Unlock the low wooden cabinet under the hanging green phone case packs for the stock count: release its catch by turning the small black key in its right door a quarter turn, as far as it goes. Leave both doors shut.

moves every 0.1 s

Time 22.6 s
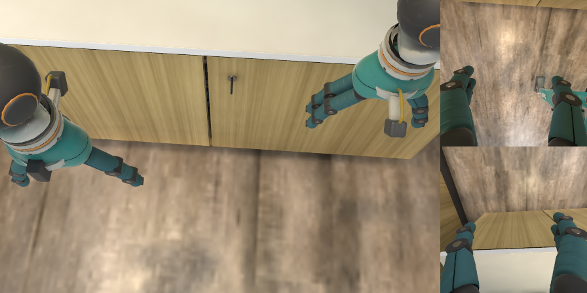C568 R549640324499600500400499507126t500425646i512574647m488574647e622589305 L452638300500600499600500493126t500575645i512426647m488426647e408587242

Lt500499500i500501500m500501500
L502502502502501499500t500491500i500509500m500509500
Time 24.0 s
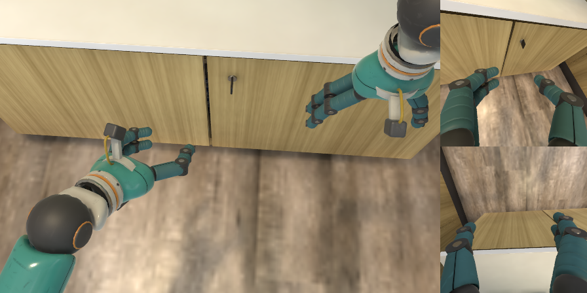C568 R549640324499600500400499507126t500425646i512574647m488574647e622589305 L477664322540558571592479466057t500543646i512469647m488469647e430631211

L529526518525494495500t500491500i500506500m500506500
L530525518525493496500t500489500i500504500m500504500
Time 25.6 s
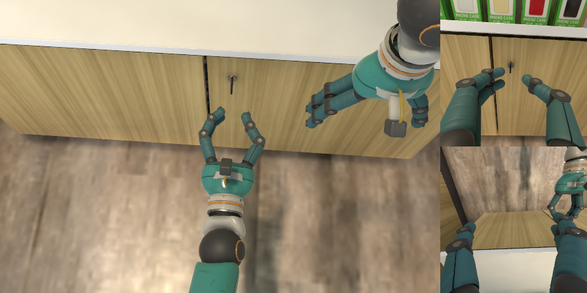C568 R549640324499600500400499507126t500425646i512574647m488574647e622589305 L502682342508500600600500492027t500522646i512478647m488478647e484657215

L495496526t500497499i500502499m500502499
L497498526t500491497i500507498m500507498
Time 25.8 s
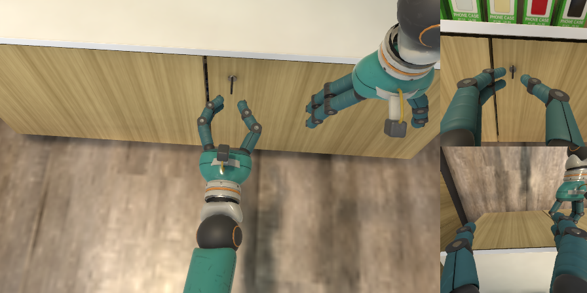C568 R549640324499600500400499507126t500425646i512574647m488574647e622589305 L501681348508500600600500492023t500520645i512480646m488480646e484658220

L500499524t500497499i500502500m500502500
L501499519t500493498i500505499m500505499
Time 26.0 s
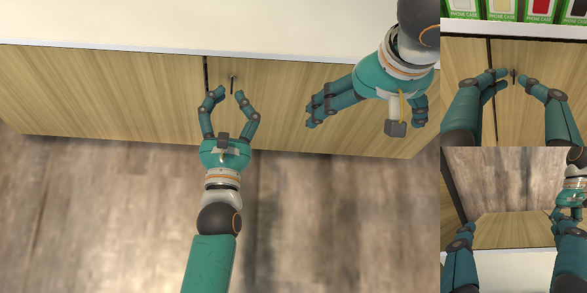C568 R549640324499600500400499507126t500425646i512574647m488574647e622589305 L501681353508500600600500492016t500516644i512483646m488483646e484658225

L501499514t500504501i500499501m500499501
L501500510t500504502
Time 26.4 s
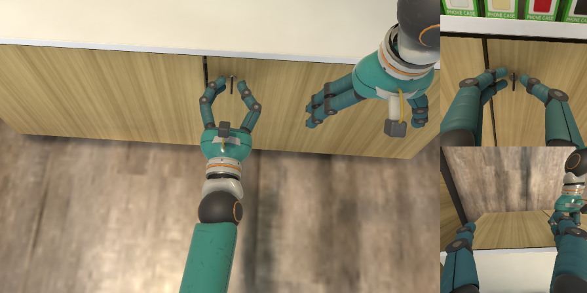C568 R549640324499600500400499507126t500425646i512574647m488574647e622589305 L502681357508500600600500492020t500519646i512482646m488482646e485659229

hold
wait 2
L501500500t500497499i500501500m500501500
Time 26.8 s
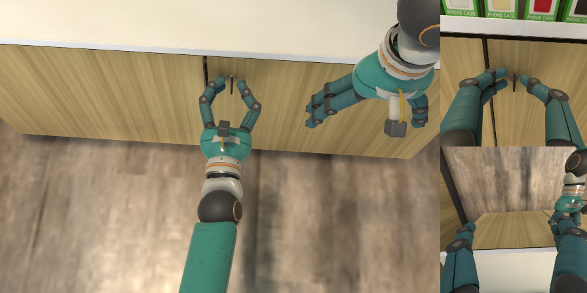C568 R549640324499600500400499507126t500425646i512574647m488574647e622589305 L501681357508500600600500492020t500520646i512482646m488482646e485659229

L502501499t500492497i500505498m500505498
Lt500495500i500504500m500504500
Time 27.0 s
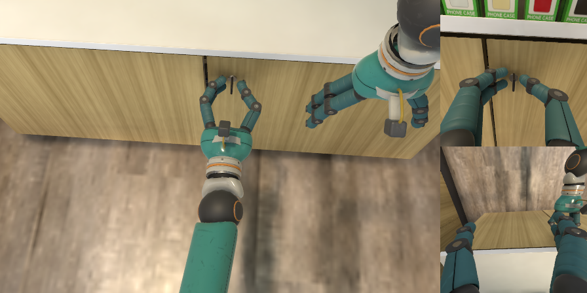C568 R549640324499600500400499507126t500425646i512574647m488574647e622589305 L502681357508500600600500492016t500517645i512483646m488483646e485659229

Lt500497501i500504501m500504501
Lt500498501
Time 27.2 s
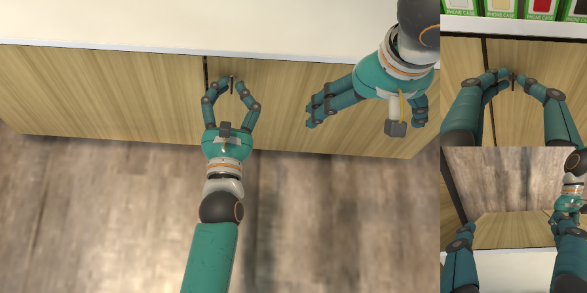C568 R549640324499600500400499507126t500425646i512574647m488574647e622589305 L502681357508500600600500492011t500514645i512486646m488486646e485659229

Lt500496500i500504500m500504500
Lt500496500i500506500m500506500
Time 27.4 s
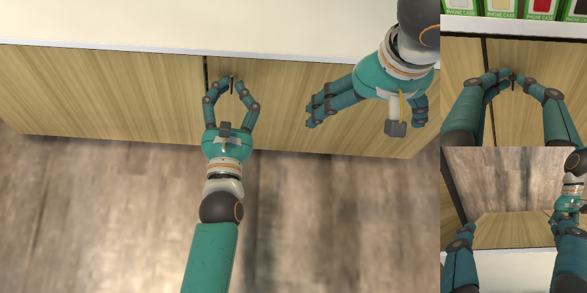C568 R549640324499600500400499507126t500425646i512574647m488574647e622589305 L502681357508500600600500492008t500512645i512487647m488487647e485659229

Lt500496501
Lt500496500i500505500m500505500
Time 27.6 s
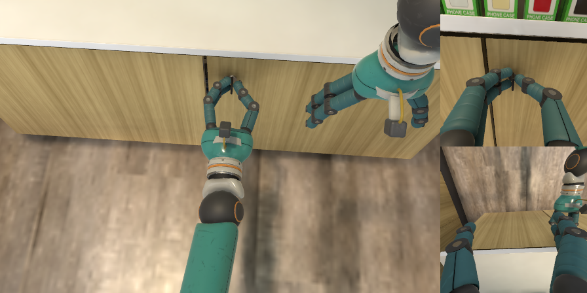C568 R549640324499600500400499507126t500425646i512574647m488574647e622589305 L502681357508500600600500492002t500510645i512491647m488490647e485659229

L500500500500500499500t500495500i500505500m500501500
L500500501500500492500t500490495i500508496m500509496
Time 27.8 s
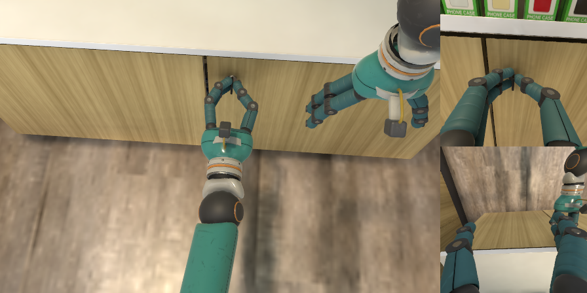C568 R549640324499600500400499507126t500425646i512574647m488574647e622589305 L502681357508500600600499492000t500509646i512493647m488491647e485659229

L499500501499500484500t500480488i500515492m500518491
L498500501498500472500t500476485i500517490m500522488
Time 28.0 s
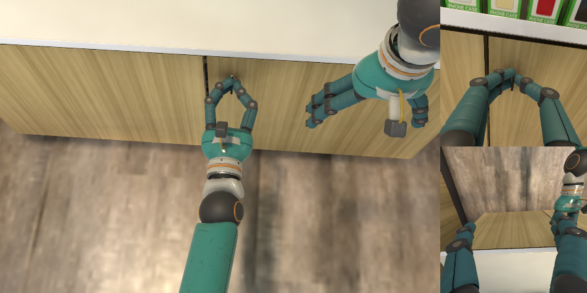C568 R549640324499600500400499507126t500425646i512574647m488574647e622589305 L502681357508500600599488492000t500508645i512497645m488491647e484659230

L497501501497500463500t500480488i500510495m500520490
L496502500497500458500t500477486i500503499m500525487
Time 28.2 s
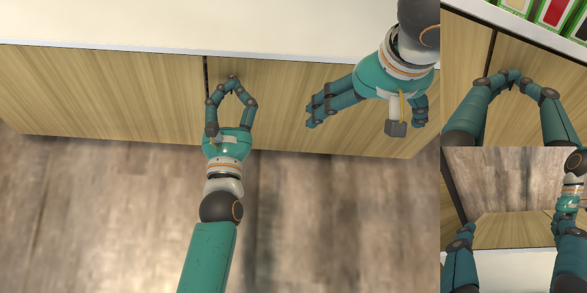C568 R549640324499600500400499507126t500425646i512574647m488574647e622589305 L502681357508500600593463493000t500508645i512504641m488488648e482658230

L496503500497500457500t500474483m500529484
L496503501496501457500t500473482i500502499m500531483
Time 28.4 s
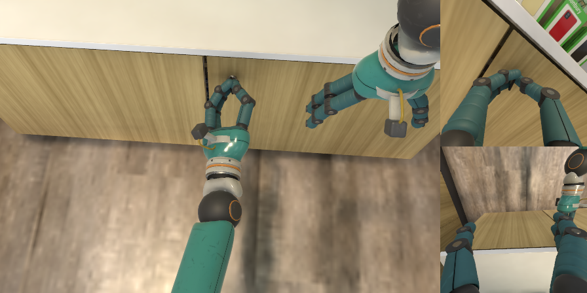C568 R549640324499600500400499507126t500425646i512574647m488574647e622589305 L501681357507499600577437494000t500508645i512504642m488488647e480658231

L497504500496501456500
L497505500496500456500
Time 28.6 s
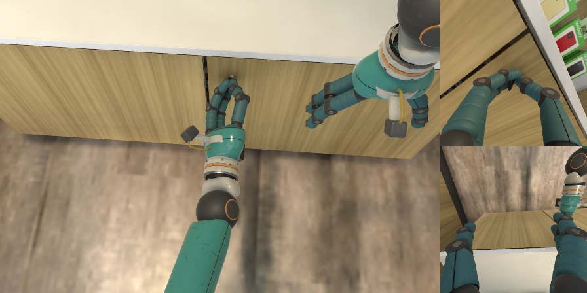C568 R549640324499600500400499507126t500425646i512574647m488574647e622589305 L501681357508500600554416495000t500507645i512504642m488488647e476658232

L498505500496500456500
L499505500496500456500i500501500
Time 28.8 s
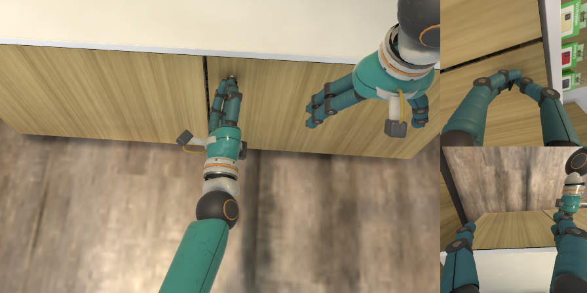C568 R549640324499600500400499507126t500425646i512574647m488574647e622589305 L501682357508500600526403498000t500507645i512504642m488488647e473657233

L499506500496501457500
L500506500496501460500
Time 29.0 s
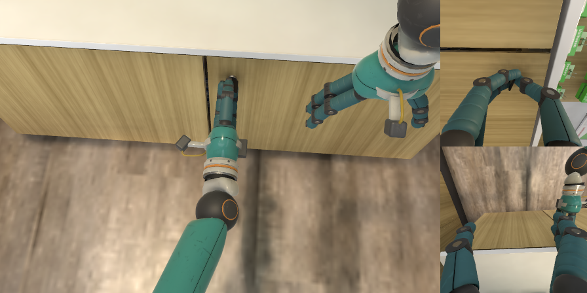C568 R549640324499600500400499507126t500425646i512574647m488574647e622589305 L500682357508499600496400500000t500507645i512503642m488488647e470657235

L501505500497500465500
L501505500497500473500i500500501m500531482
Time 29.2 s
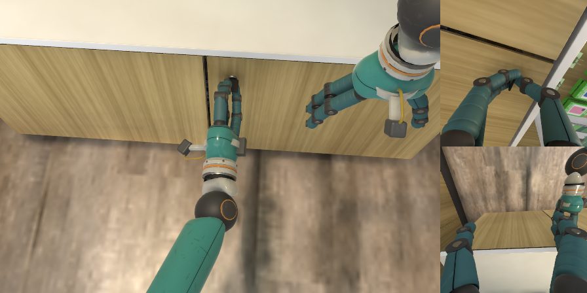C568 R549640324499600500400499507126t500425646i512574647m488574647e622589305 L500683357507499600471404502000t500507645i512503642m488488647e468656236

L502504500498501482500
L502504499499501490500
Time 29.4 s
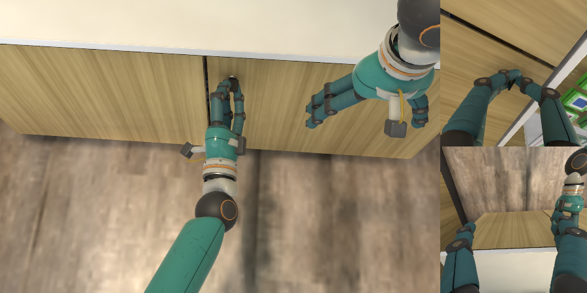C568 R549640324499600500400499507126t500425646i512574647m488574647e622589305 L500683357508500600459409503000t500508645i512504643m488488647e467656237

Li500498501m500530484
hold
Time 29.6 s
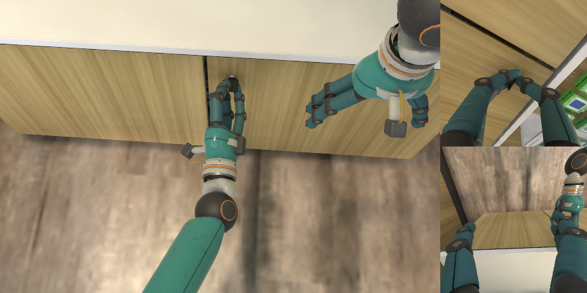C568 R549640324499600500400499507126t500425646i512574647m488574647e622589305 L500683357508499600457410503000t500508645i512504643m488487647e467656237

hold
Lt500485492i500499500m500516493
Lt500501500i500501500m500501500
Lt500501500i500499500m500499500
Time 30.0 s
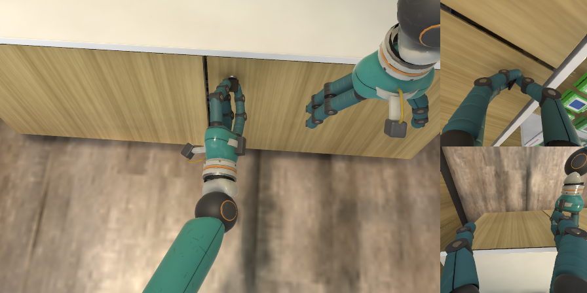C568 R549640324499600500400499507126t500425646i512574647m488574647e622589305 L500683357508499600456410503000t500511646i512505642m488487648e467656237

L501503500499500498500t500502500i500496501m500497500
Lt500502499i500494501m500496500
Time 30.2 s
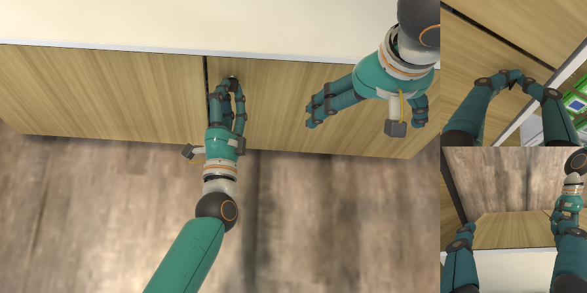C568 R549640324499600500400499507126t500425646i512574647m488574647e622589305 L500683357508500600455411503001t500513646i512504642m488485648e467656237

Lt500506499i500483502m500493499
Lt500512499i500474503m500492499
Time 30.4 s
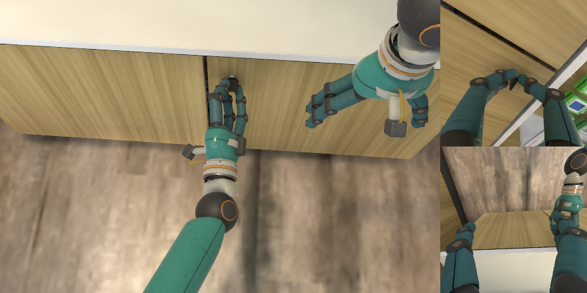C568 R549640324499600500400499507126t500425646i512574647m488574647e622589305 L501684357508500600455411504011t500516645i512495643m488482647e467656237

Lt500512499i500475503m500495499
Lt500506500i500487503m500498500
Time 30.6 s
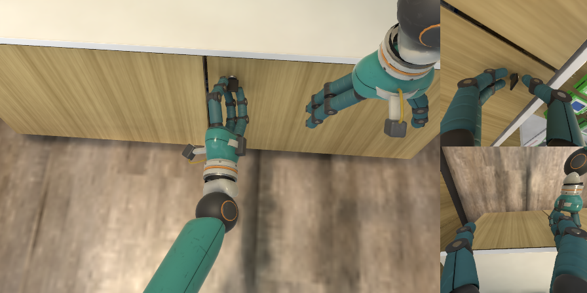C568 R549640324499600500400499507126t500425646i512574647m488574647e622589305 L501684357508500600455411504028t500524645i512479645m488478647e467656237

Lt500500501i500496502
L500500496i500501501
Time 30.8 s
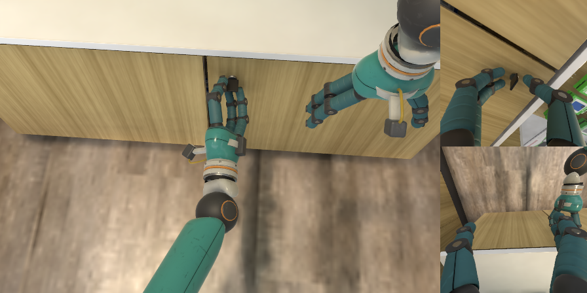C568 R549640324499600500400499507126t500425646i512574647m488574647e622589305 L501684357508500600455411504029t500524645i512478647m488478647e467656237

L499500488
L498500477t500509500i500491500m500490500
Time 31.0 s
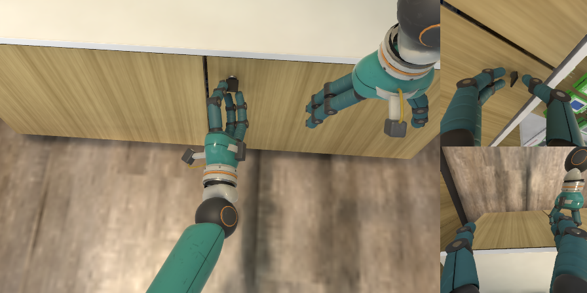C568 R549640324499600500400499507126t500425646i512574647m488574647e622589305 L500684354508500600455411504028t500523646i512478647m488478647e467656235

L498500468t500516500i500484500m500484500
L498501462
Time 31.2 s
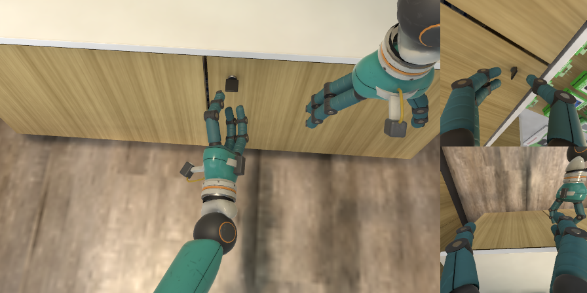C568 R549640324499600500400499507126t500425646i512574647m488574647e622589305 L500684346508500600455411504048t500534646i512468647m488468647e465655229

L497500459
L497500462
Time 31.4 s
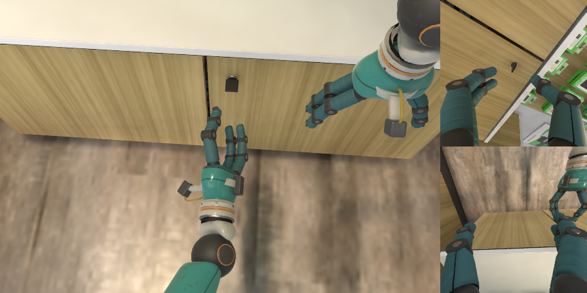C568 R549640324499600500400499507126t500425646i512574647m488574647e622589305 L499684337508500600455411504058t500538646i512463647m488463647e463654221

L498500468
L498500475
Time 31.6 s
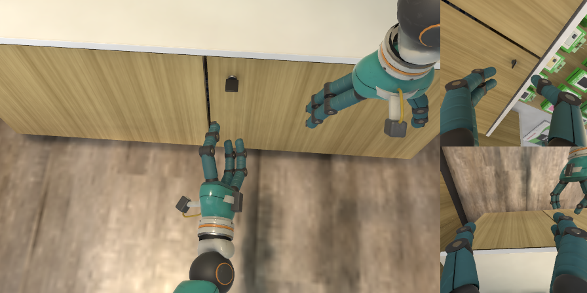C568 R549640324499600500400499507126t500425646i512574647m488574647e622589305 L499684331508500600455411504059t500539646i512463647m488463647e461653216

L499500483
L499500490
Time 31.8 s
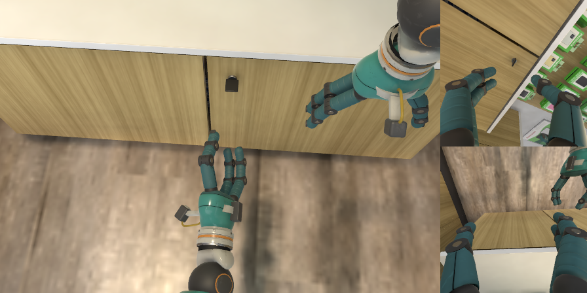C568 R549640324499600500400499507126t500425646i512574647m488574647e622589305 L498684328508500600455411504059t500539646i512463647m488463647e460652213

hold
L500501499
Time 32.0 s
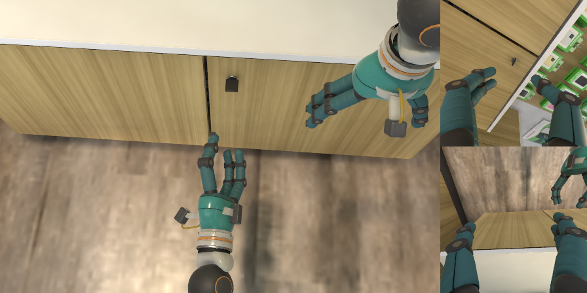C568 R549640324499600500400499507126t500425646i512574647m488574647e622589305 L498684327508500600455411504059t500539646i512463647m488463647e460651212

hold
hold
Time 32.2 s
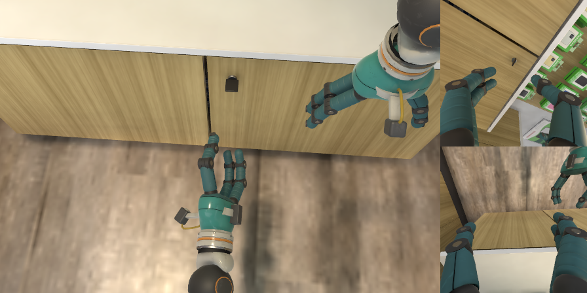C568 R549640324499600500400499507126t500425646i512574647m488574647e622589305 L498684327508500600455411504059t500539646i512463647m488463647e460651212

hold
hold
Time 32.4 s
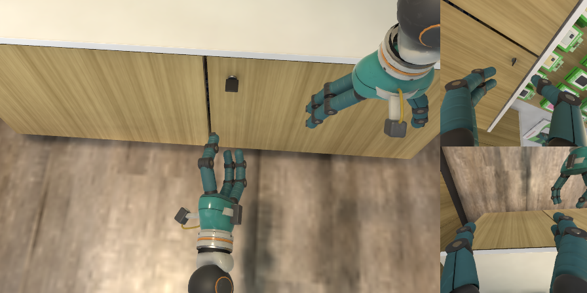C568 R549640324499600500400499507126t500425646i512574647m488574647e622589305 L498684327508500600455411504059t500539646i512463647m488463647e460651212

hold
hold
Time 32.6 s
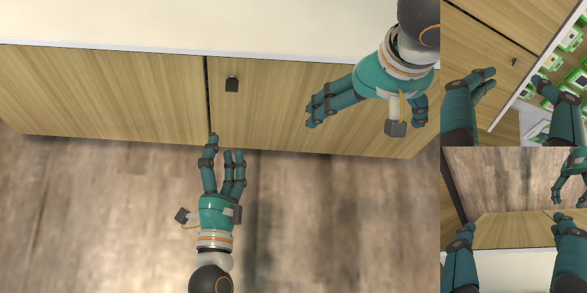C568 R549640324499600500400499507126t500425646i512574647m488574647e622589305 L498684327508500600455411504059t500539646i512463647m488463647e460651212

hold
hold
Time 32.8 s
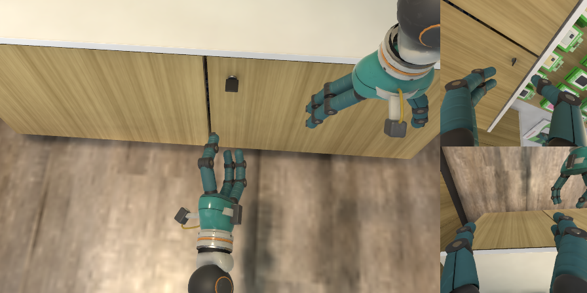C568 R549640324499600500400499507126t500425646i512574647m488574647e622589305 L498684327508500600455411504059t500539646i512463647m488463647e460651212

done
